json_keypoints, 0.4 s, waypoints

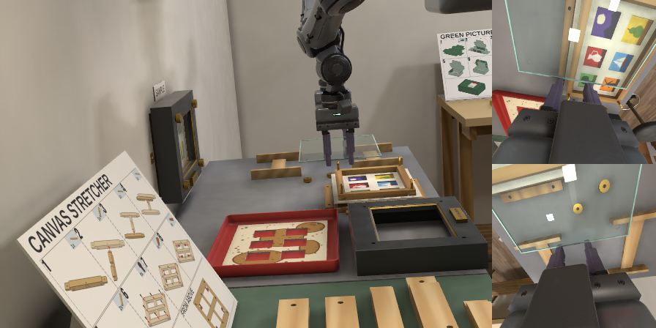R 334 -117 981, 0 -2 -100, 100 0 0, 40. L 332 171 981, 0 1 -100, -100 0 0, 40. Base. Camera 361 1790 1349, 11 -97 -22, -99 -9 -10
{"right": {"points": [334.1, -114.8, 1101.1, 304.1, -117.0, 981.1, 364.3, -117.0, 981.2]}, "left": {"points": [332.1, 169.4, 1100.7, 302.4, 170.8, 980.6, 362.5, 170.9, 980.8]}, "base": [0.0, 0.0, 0.000]}

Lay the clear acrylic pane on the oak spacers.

{"right": {"points": [274.4, -29.7, 1100.7, 244.6, -30.2, 980.7, 304.7, -29.8, 980.8]}, "left": {"points": [273.6, 247.6, 1100.8, 243.6, 247.3, 980.8, 303.7, 247.5, 980.8]}, "base": [0.0, -0.1, 0.000]}
